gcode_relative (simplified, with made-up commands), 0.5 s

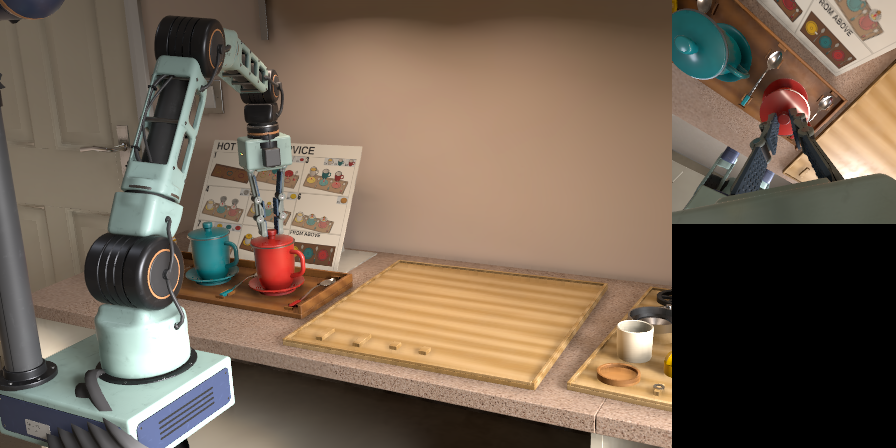R 546 125 953, -1 0 -100, 80 -60 -1, 21. Base. Camera -829 -866 1411, 82 50 -27, 50 -86 -6

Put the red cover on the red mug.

G91 G1 X0.0 Y0.0 Z0.0 A0.0 B0.0 C0.0 S33.9
